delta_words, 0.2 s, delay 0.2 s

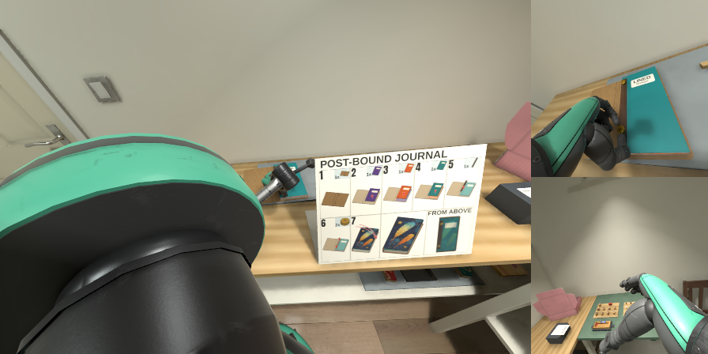R 513 -36 -268, 34 60 73, 94 -24 -24, 96, tips 15 -12 123, 21 106 124, 4 106 125, -13 107 122, -28 104 102. L 16 504 493, 11 99 13, 44 7 -89, 9, tips 18 -30 106, 18 -64 108, 7 -43 74, -10 -40 66, -21 -39 60. Base. Head 58 38. Camera 532, -5 65 75, 100 8 0

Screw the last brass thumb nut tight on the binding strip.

R right 0 L right 1 up 1 tipaway 0 close 3t499496500i500504500m500500500r500500499l500500500 B500500500 E499500
